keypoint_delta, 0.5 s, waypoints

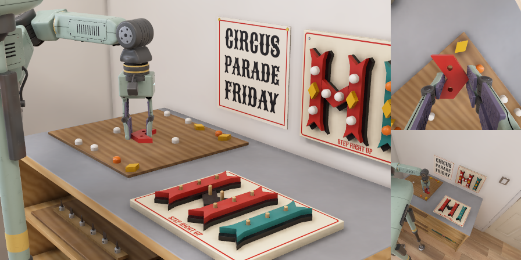R -149 457 1466, 0 100 1, -100 0 5, 38. Base. Camera 556, 0 30 95, 100 1 0

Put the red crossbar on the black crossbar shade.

R608500336489500523516501474 B500500500
